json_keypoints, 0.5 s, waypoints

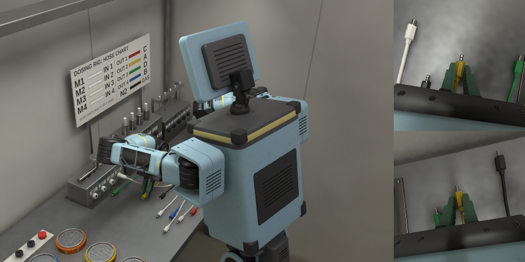R 580 -415 29, 17 -49 -86, -94 -33 1, 15. L 373 175 29, -16 47 -87, 95 32 0, 15. Base. Camera -768 1066 1218, 59 -62 -51, -70 -71 4
{"right": {"points": [560.3, -357.0, 131.5, 596.8, -409.6, 28.5, 563.6, -421.2, 28.7]}, "left": {"points": [392.4, 118.1, 133.5, 390.2, 180.5, 29.5, 356.8, 169.2, 29.4]}, "base": [0.0, 0.0, 0.000]}

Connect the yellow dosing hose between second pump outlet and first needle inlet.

{"right": {"points": [488.3, -364.2, 198.3, 542.3, -395.0, 95.1, 529.9, -410.6, 95.2]}, "left": {"points": [349.7, 86.5, 198.7, 375.2, 141.7, 94.7, 355.9, 146.9, 94.7]}}
